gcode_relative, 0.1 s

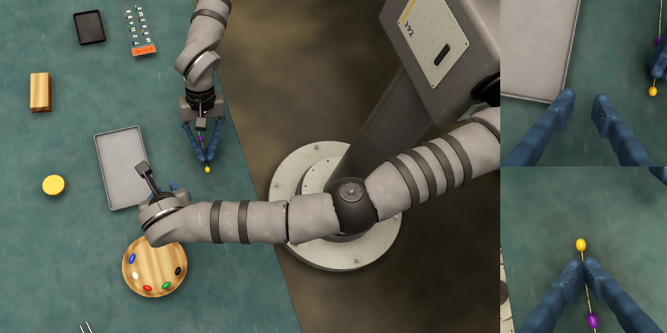R 561 -17 18, 6 46 -89, 99 -12 0, 0. L 678 58 48, -13 -53 -84, -99 2 14, 20. Camera 752 478 1203, -22 -34 -92, -94 33 10

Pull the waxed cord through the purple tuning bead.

G4 P0
